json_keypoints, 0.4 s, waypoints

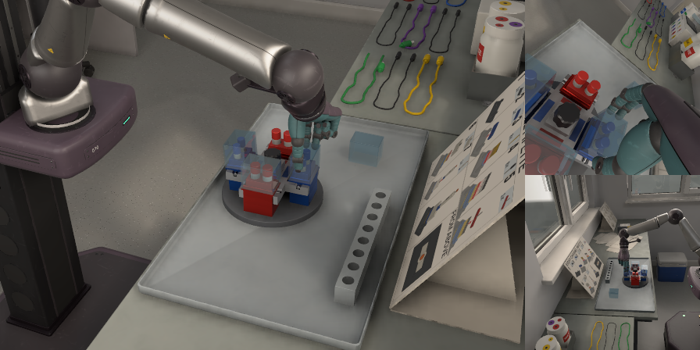R 585 -7 113, 0 0 -100, -3 100 0, 59, tips 15 9 124, 24 83 125, 7 83 125, -10 43 56, -22 42 51. Base. Camera 882 -968 778, -30 76 -58, 93 36 -1
{"arm": {"points": [585.4, -6.6, 233.5, 586.0, -46.6, 113.6, 583.8, 32.7, 113.3], "thumb": [15.1, 8.9, 124.5], "index": [23.9, 83.2, 125.4], "middle": [7.0, 83.1, 125.0], "ring": [-10.0, 43.1, 55.7], "little": [-22.0, 41.6, 50.5]}, "base": [0.0, 0.0, 0.000]}

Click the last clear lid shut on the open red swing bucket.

{"arm": {"points": [589.2, 2.9, 270.1, 590.0, -41.9, 150.2, 587.4, 47.1, 150.0], "thumb": [15.0, 4.9, 123.9], "index": [23.4, 88.3, 125.6], "middle": [6.1, 88.1, 125.1], "ring": [-9.9, 41.5, 64.0], "little": [-21.2, 39.7, 56.2]}, "base": [0.0, 0.1, 0.000]}
